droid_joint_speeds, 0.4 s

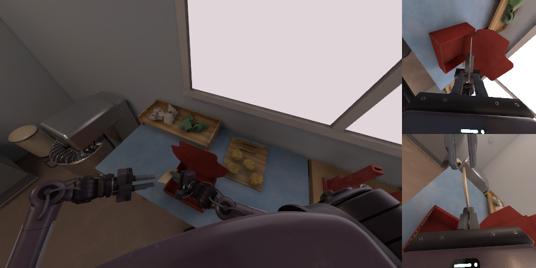R joints -9 30 -53 112 16 -15 -39, 411 37 138, 75 57 -33, 58 -33 74, 2. L joints -4 35 2 108 -84 7 141, 379 119 198, 7 -89 -45, 58 -33 74, 23. Torso joints 817. Base. Head -16 50. Camera 127 -20 743, 62 -18 -77, -27 -96 0

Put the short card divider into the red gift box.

[-0.01, 0.02, 0.01, 0.01, 0.00, 0.00, 0.01, 1.00, 0.00, 0.00, 0.00, 0.01, 0.00, -0.01, 0.01, 0.79, 0.000, 0.000, 0.000, 0.000, 0.00, 0.00]
